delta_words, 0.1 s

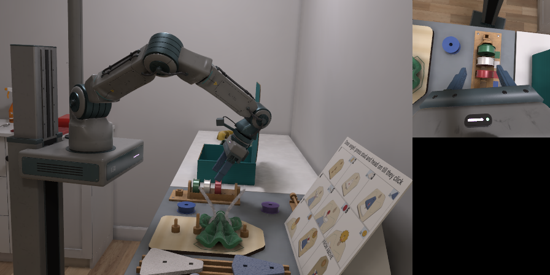R 53 356 1296, -51 86 6, -8 -11 99, 70. Base. Camera 454, 1 18 98, 100 -4 0

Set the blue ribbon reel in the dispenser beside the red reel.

R left 12 up 5 near 14 tipaway 3 ccw 4 tipright 8 B500500500
